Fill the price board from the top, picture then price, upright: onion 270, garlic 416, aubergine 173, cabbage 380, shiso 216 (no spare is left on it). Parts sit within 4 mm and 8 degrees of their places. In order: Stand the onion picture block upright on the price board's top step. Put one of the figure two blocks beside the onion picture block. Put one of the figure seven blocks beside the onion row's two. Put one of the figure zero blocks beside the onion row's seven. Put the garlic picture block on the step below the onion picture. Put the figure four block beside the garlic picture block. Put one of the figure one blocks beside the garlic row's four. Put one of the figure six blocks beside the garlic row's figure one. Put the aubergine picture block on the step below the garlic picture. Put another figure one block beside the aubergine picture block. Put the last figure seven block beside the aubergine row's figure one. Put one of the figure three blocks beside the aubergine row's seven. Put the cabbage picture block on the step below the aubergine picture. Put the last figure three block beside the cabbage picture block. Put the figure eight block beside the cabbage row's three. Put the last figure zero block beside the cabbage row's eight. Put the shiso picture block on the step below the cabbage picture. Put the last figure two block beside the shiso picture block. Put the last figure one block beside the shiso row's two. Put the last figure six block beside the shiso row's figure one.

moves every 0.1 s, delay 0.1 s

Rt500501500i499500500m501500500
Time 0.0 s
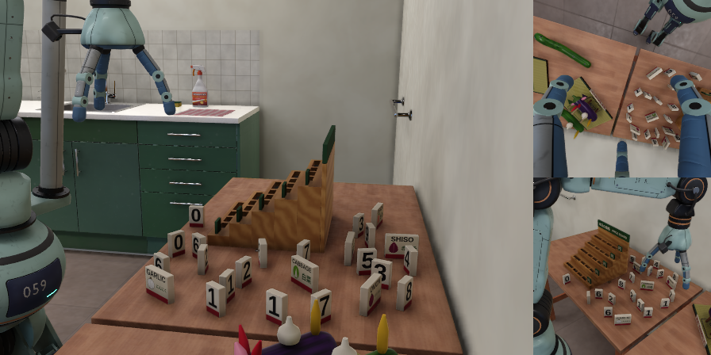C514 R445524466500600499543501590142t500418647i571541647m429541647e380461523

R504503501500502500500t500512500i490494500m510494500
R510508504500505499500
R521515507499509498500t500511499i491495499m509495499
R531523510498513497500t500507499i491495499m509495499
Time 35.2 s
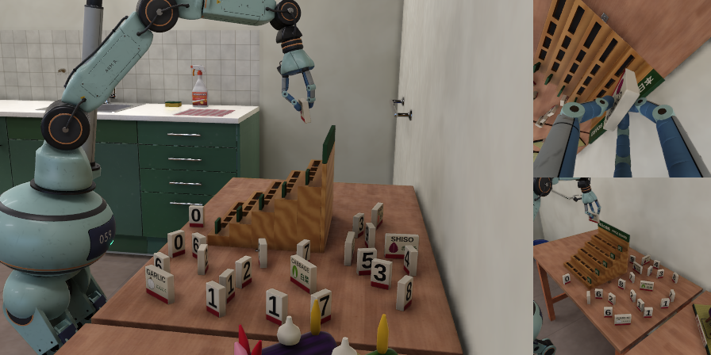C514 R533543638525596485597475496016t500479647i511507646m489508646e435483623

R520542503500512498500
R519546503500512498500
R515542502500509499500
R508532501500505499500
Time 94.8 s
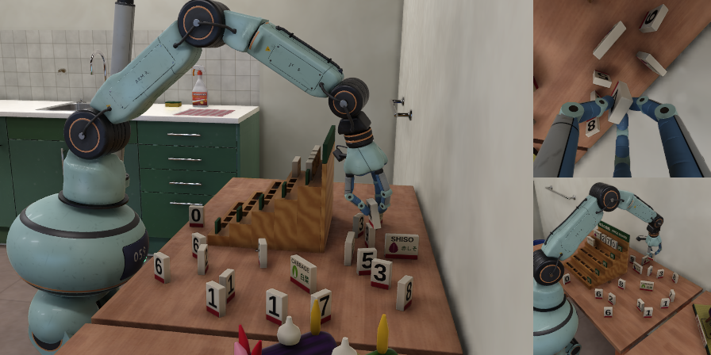C514 R561584543529596506596471500018t500478647i514508646m488508646e465484562

R457470514502503501500
R458472518502503501500
R460473522502504500500
R461474527501504500500
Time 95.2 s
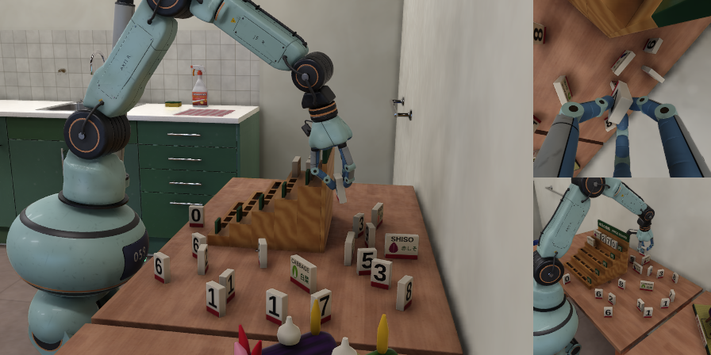C514 R542571550529595507596471495018t500478647i514508646m488508646e447470568

R463475532501504501500
R469480537501504501500
R474485543501504501500
R481491548501504501500
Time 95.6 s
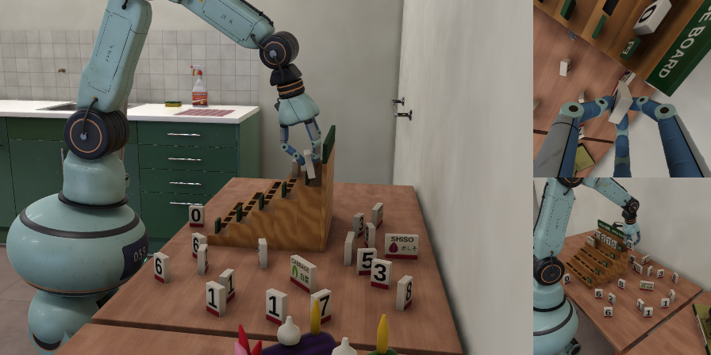C514 R527562565530595506595471488018t500478647i514508646m488507646e430463574

R486497551501504500500
R492504553501504500500
R496508554501504500500
R499512553501504500500
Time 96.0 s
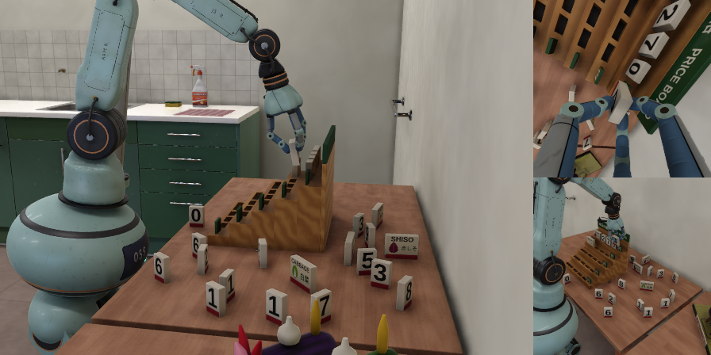C514 R522561587531595504594470482018t500478647i514508646m488507646e427462577

R500514553501504500500
R502516552501504500500
R502518550501504499500
R502519543501504499500
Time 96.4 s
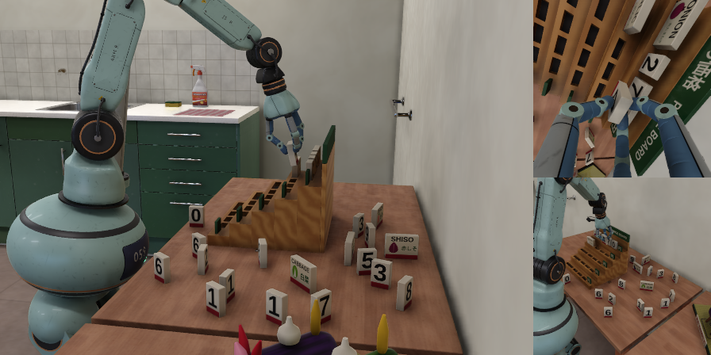C514 R523569612532595502592470475018t500478647i514508646m488507646e434464583

R501519534
R501518519501501500500
R500515507501501500500
R500509501
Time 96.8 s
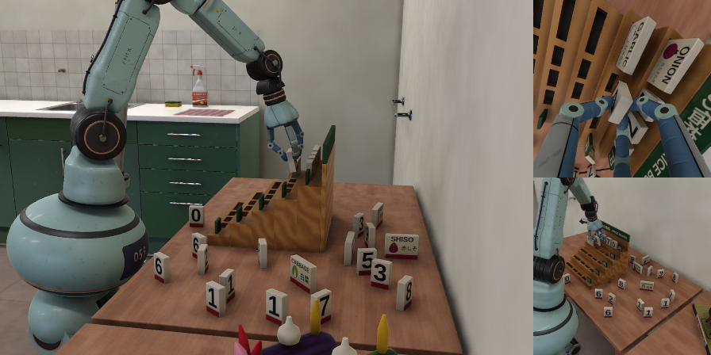C514 R524576622532595502591470472018t500478647i514508646m488507646e440467588

hold
hold
hold
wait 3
R501501500501498502500
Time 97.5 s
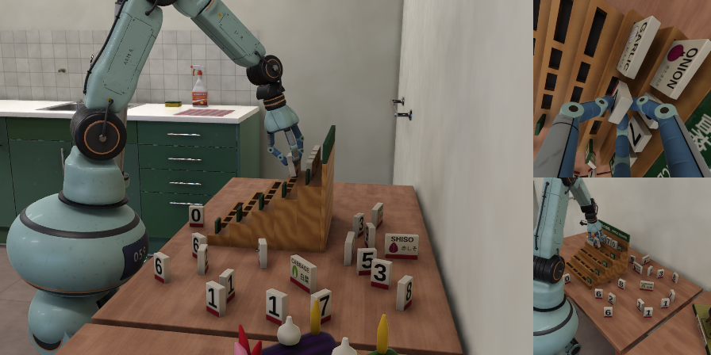C514 R524577622532595502591470472018t500478647i514508646m488507646e441467588

R501503500502497504500
R501503500502496504500
R501503500502496504500
R501504500
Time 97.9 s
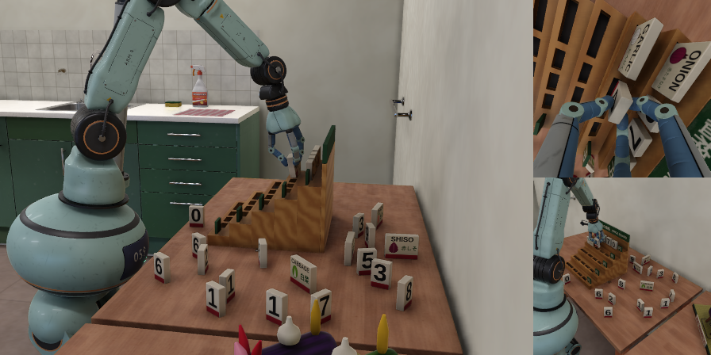C514 R524578622527596506594475476018t500478647i514508646m488507646e443468588

R501506499
R498506499
R497505498
R497504498
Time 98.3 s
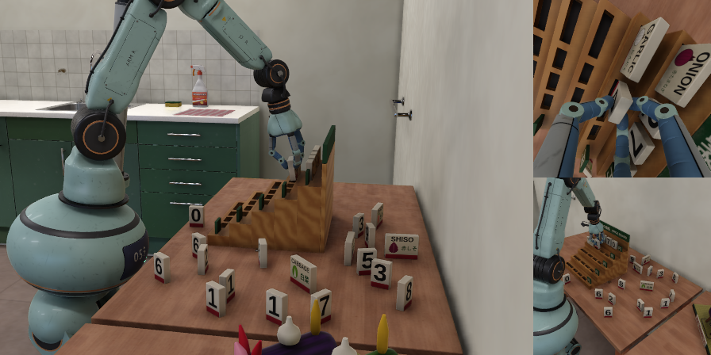C514 R523581622526596507594476477018t500478647i514508646m488507646e444469588

R497504498500500501500
R500505500498500503500
R504506503495501505500
R505506504494501507500
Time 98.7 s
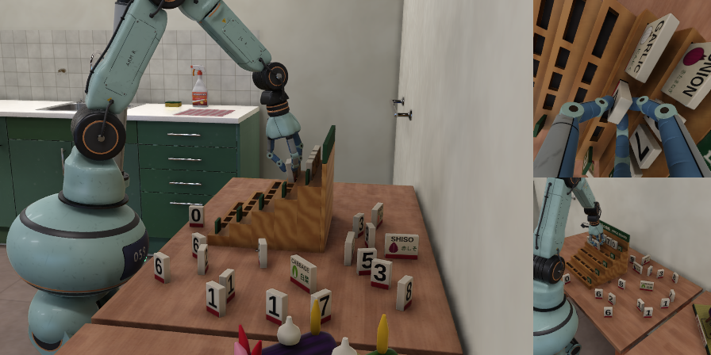C514 R523583622523597505595479477018t500478647i514508646m488507646e446470590

R505505503494500508500
R503503502497500506500
R502502501
hold
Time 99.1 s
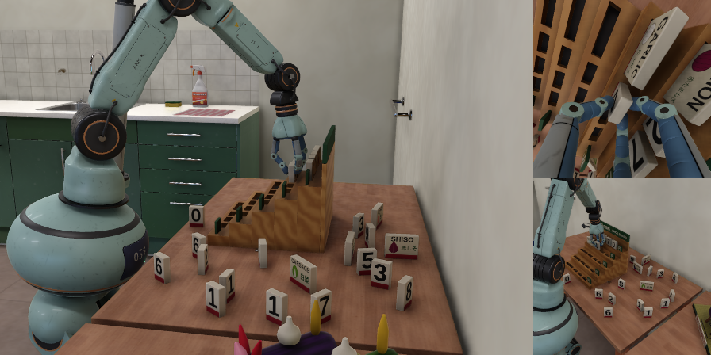C514 R525585623514599499596486477018t500478647i514508646m488507646e451473592

R500500500499500500500
hold
hold
Rt500501500m499500501
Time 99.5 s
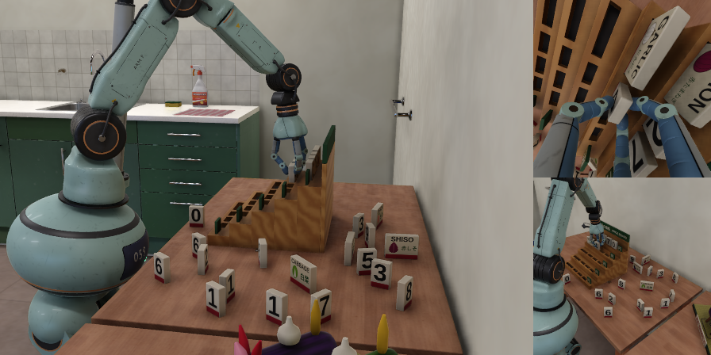C514 R525585623514599498596486477018t500478647i514508646m488507646e452473593

Rt500501500
Rt500499500i501501500m499500500
Rt500497499i503502500m498501499
Rt500495499i505503500m496502499
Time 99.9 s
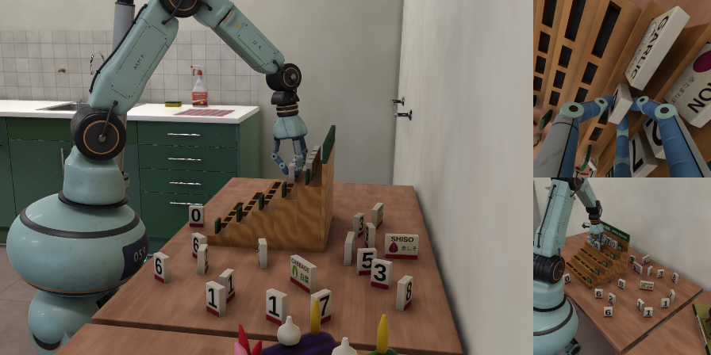C514 R525584623514599498596486477021t500477647i514508646m486509646e452473593

Rt500491499i510505500m489506500
Rt500496500m490505501
Rt500499500m493503501
Rt500502500
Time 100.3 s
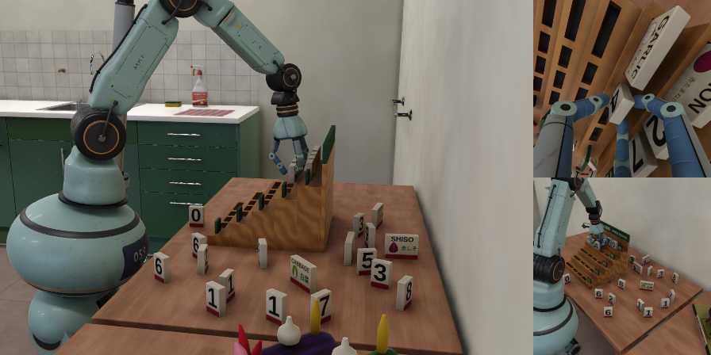C514 R525585623514599498596486477039t500470647i523513646m477514646e452473593

hold
hold
R499499500
R499497500
R500491500
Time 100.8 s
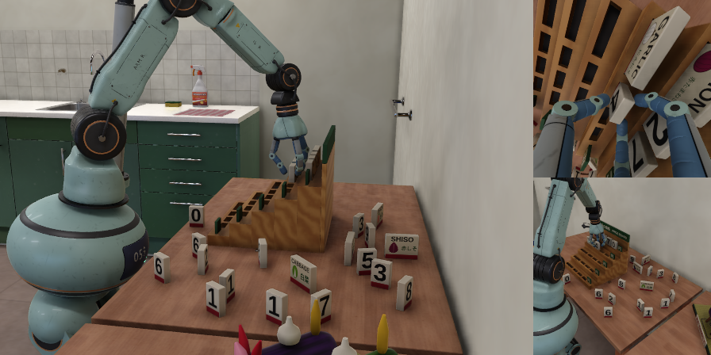C514 R524584623514599498596486477040t500472647i524514646m476514647e451473592

R500485500
R498482495500499500500
R496482487500497500500
R493486472500494501500
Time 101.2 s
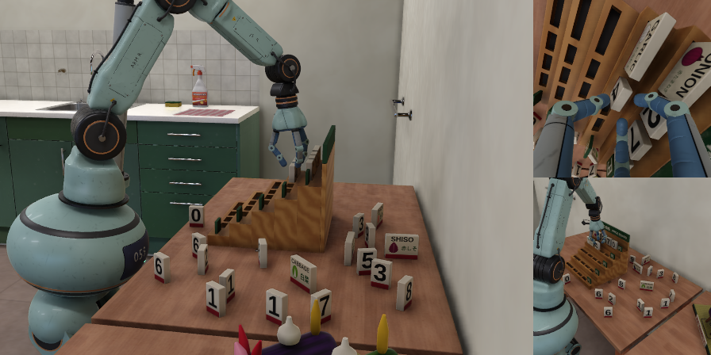C514 R523577620514599498597486479040t500472647i524514646m476514647e447470590

R490490459499492501500
R490495450498490502500
R491499448498489502500
R493502447499489502500
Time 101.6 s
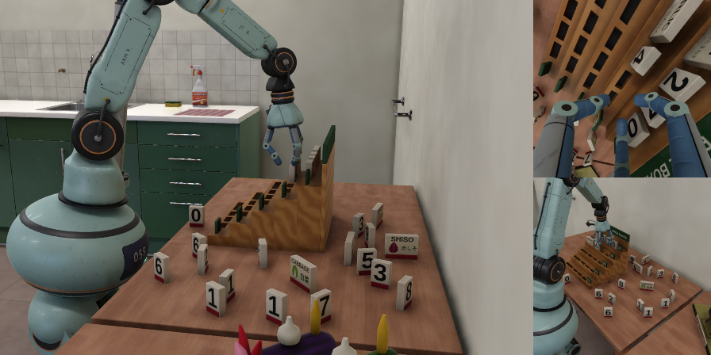C514 R519574600512599499599488494040t500472647i524514646m476514647e440467582

R495504448499489502500
R496507447498488502500
R497509448498489501500
R498511448498489501500
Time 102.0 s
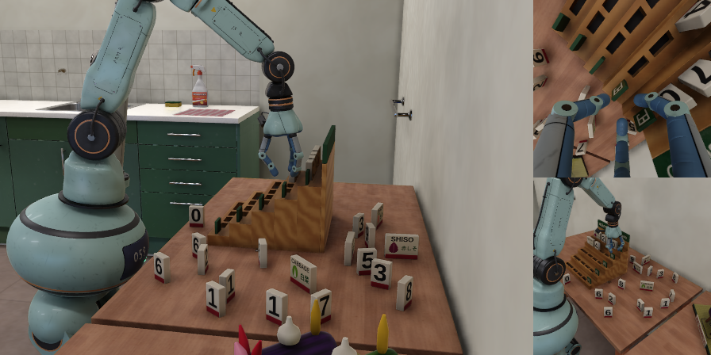C514 R517577577510600500599490511040t500472647i524514646m476514647e439466576

R498512449498488502500
R498513449498488502500
R498513449499489502500
R498513450499489501500
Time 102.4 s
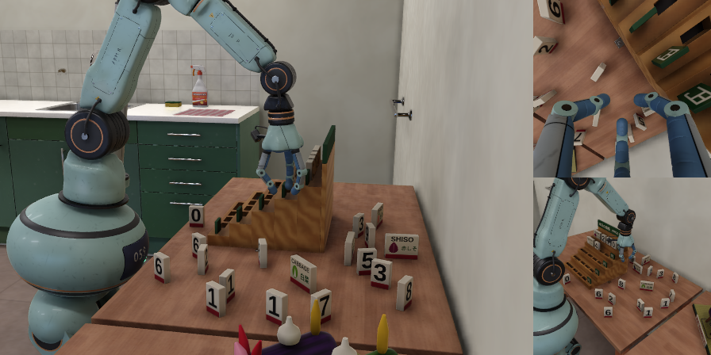C514 R516582555507600500596493528040t500472647i524514646m476514647e443468570

R497514449499489501500
R497514449498489502500
R497515449498489502500
R498515449499489501500
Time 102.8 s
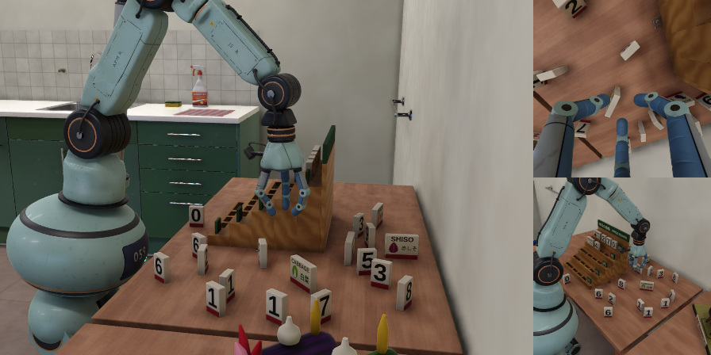C514 R514589533505600500590496543040t500472647i524514646m476514647e449473562

R497516449499488501500
R497516450499489502500
R497516450499489502500
R497516450499489501500
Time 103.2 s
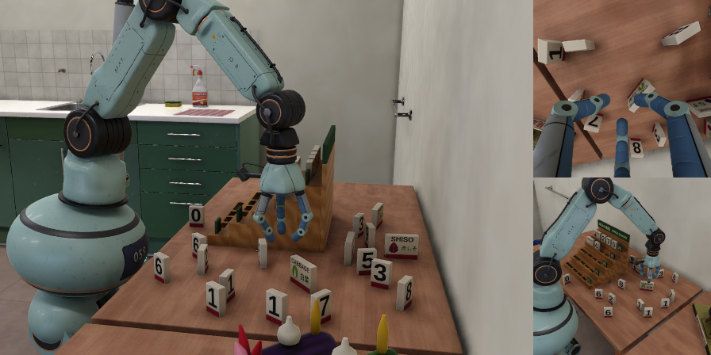C514 R512595510502600501581498558040t500472647i524514646m476514647e455480550

R497516451499489501500
R497515455499490501500
R498514461499492501500
R498510471499494501500
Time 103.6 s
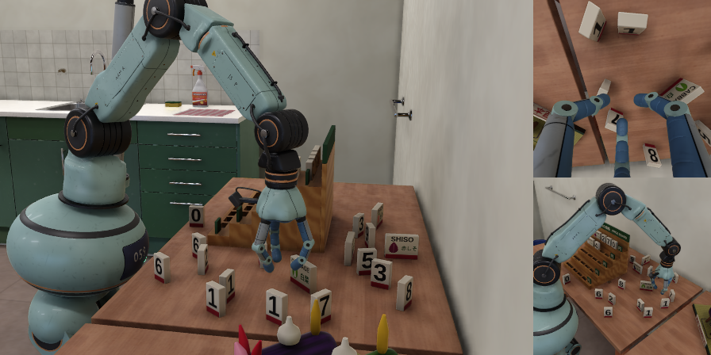C514 R511602491500600500572500569040t500472647i524514646m476514647e459489538

R499506481499496500500
R499503491
hold
R500500501500500500500
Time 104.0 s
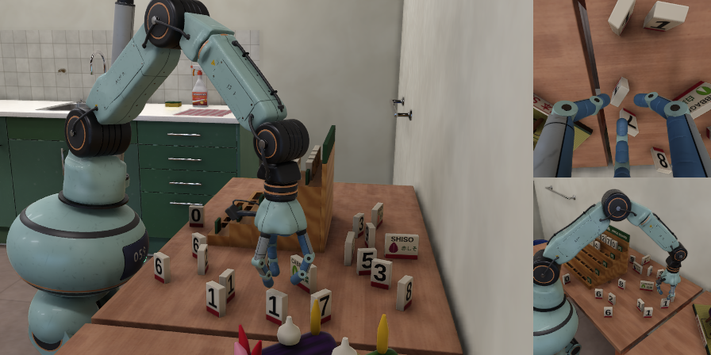C514 R510604486500600500569500572040t500472647i524514646m476514647e460491535

hold
hold
R501507500
R501515500500500501500
R501520501
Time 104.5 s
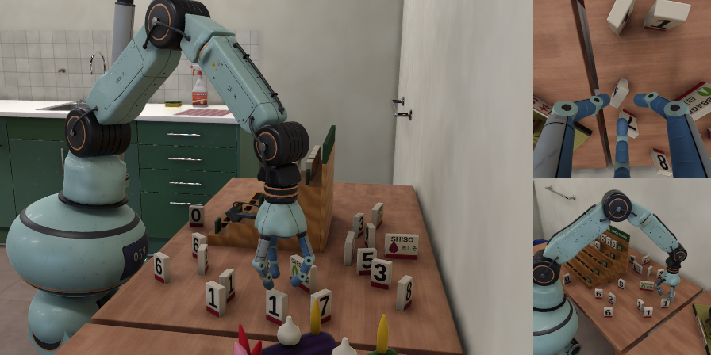C514 R511608486499600500569501572040t500472647i524514646m476514647e461493534

R500521501
R500518500499500500500
R500513500
R500507500
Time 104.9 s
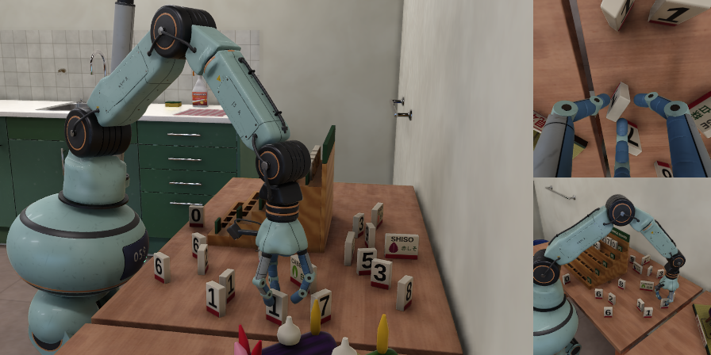C514 R511614486499600499569501572040t500472647i524514646m476514647e463497533

hold
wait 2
Rt500507500i492496501m508495500
hold
Rt500506500i492495500m509495500
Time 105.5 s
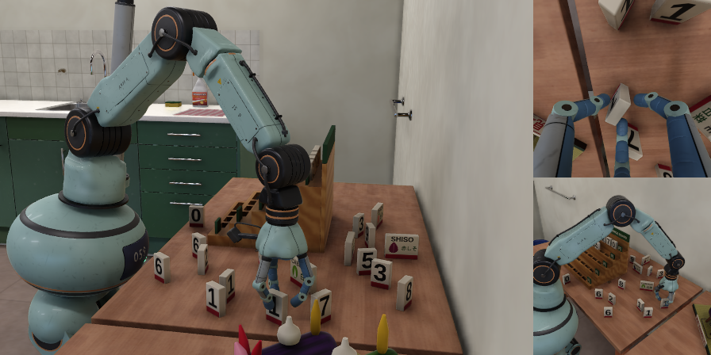C514 R511615486499600499569501572029t500477647i520511647m481511647e463497533

Ri494496499m506497500
hold
Rt500502500i496498500m505497499
Rt500503499i495497499m506496498
